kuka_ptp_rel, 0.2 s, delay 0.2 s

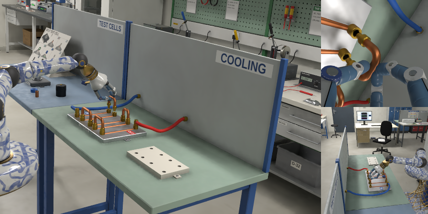R joints -80 85 -98 74 93 54 -6, 645 420 113, 69 14 -71, 71 10 70, 7, tips 0 -17 146, 9 6 143, -2 6 145. Torso joints 509. Base. Camera -18 -1447 679, 43 86 -29, 90 -42 8

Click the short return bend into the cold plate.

PTP_REL {A1 -0.05, A2 0.44, A3 0.57, A4 0.18, A5 0.36, A6 -0.64, A7 -0.16}
GRIP(0.0)
